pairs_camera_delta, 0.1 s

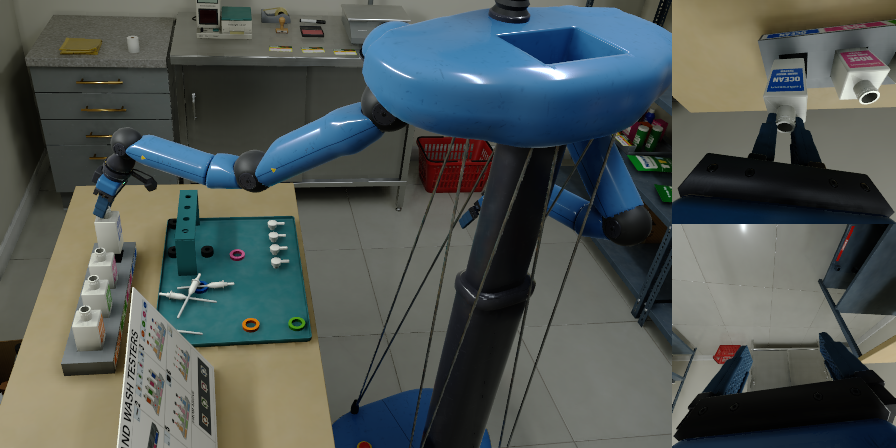R 407 -14 1845, -28 41 87, -90 20 -38, 94. L -599 -39 1658, -47 68 56, -15 57 -81, 23. Base. Camera 1160, 7 -81 -58

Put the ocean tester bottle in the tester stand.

R: position x=+0 y=+0 z=+0 | L: position x=-2 y=+11 z=+4 rotation rx=-0.1 ry=-0.6 rz=-0.7 grip=-23 | base forward=+0 left=+0 turn_left=+0.0
